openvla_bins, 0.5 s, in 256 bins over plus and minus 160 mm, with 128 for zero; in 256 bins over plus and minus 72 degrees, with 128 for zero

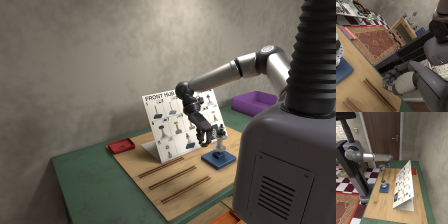R 127 112 769, 0 93 36, 58 30 -76, 8, tips 12 28 105, 21 49 106, 5 48 105, -8 35 49. Base. Camera 549, -1 -93 -37

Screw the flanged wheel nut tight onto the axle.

177 70 169 128 127 128 0 128 128 128 128 128 128 128 128 128 128 128 128 128 128 128
